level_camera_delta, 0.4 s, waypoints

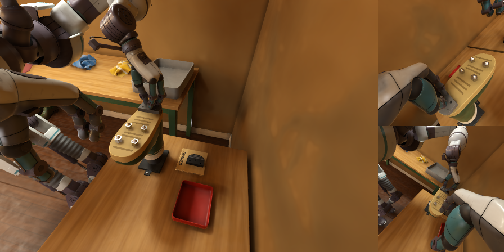R -202 236 209, 0 100 0, 23 0 97, 76, tips 21 10 154, 30 106 155, 6 106 154. L -123 331 532, 0 100 0, -86 0 51, 6, tips 22 -43 153, 34 -70 155, 8 -70 154. Camera 632, 3 64 77, 100 -5 0

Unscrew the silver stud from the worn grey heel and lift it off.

R501501499500500500501t500500500i500500500m500500500 L501502499500408499494t505481494i498511496m500506498
